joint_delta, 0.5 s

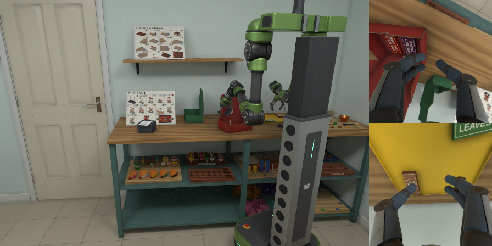R joints 24 22 78 -39 -85 -91, 586 -513 977, 22 -7 -97, 33 95 0, 55, tips 0 -37 145, 12 36 147, -12 35 147. L joints -18 -8 126 -37 -102 -83, 462 155 1041, 36 -17 -92, 13 98 -13, 20, tips 0 19 146, 12 -18 146, -12 -17 146. Torso joints 762. Base. Camera -1032 1237 1542, 85 -43 -30, -45 -89 -1

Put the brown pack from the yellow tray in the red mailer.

R558643261492577537500t500500500i500500500m500500500 L500499502500500500500t500500500i500501500m500500501 B500500500
